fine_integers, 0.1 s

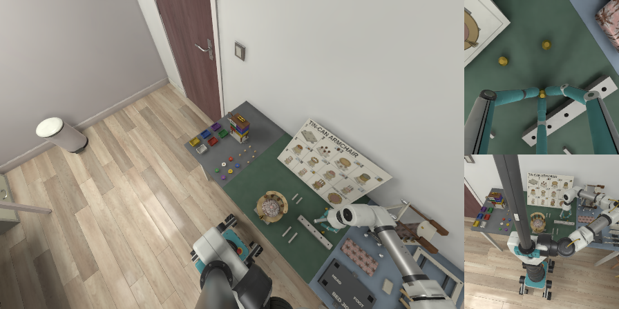R 509 -217 820, 0 0 -100, -94 -34 0, 10, tips 0 -11 198, 11 7 199, -8 5 198. Base. Camera 115 38 1772, 30 33 -89, 74 -68 -1
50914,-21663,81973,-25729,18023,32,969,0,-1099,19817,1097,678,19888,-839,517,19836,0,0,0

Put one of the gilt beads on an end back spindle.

50020,-20665,85783,-25736,18022,34,0,0,166,19349,-610,-412,19106,810,-390,19073,8,1,0
